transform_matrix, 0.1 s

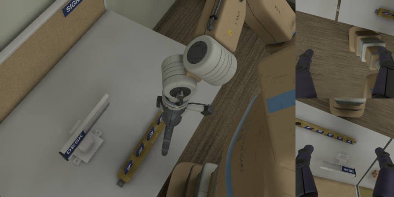R 283 -27 424, 1 0 -100, -3 100 0, 126, tips 0 -73 146, 0 72 147. L 343 328 466, 0 0 -100, 0 -100 0, 126, tips 0 75 146, 0 -74 147. Base. Camera 249 274 1127, 14 -45 -88, -96 -28 -1
right matrix: -0.999 -0.032 0.008 0.283 -0.032 0.999 0.003 -0.027 -0.008 0.002 -1.000 0.424; gripper: 0.126; thumb: 0.000 -0.073 0.146; index: 0.000 0.072 0.147
left matrix: 1.000 0.001 -0.003 0.343 0.001 -1.000 -0.003 0.328 -0.003 0.003 -1.000 0.466; gripper: 0.126; thumb: 0.000 0.075 0.146; index: 0.000 -0.074 0.147
base: 0.000 0.000 0.000

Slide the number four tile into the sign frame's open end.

right matrix: -0.982 -0.181 0.061 0.286 -0.177 0.983 0.054 -0.047 -0.070 0.042 -0.997 0.411; gripper: 0.108; thumb: 0.000 -0.062 0.146; index: 0.000 0.062 0.147
left matrix: 1.000 0.001 -0.001 0.342 0.001 -1.000 -0.001 0.327 -0.001 0.001 -1.000 0.467
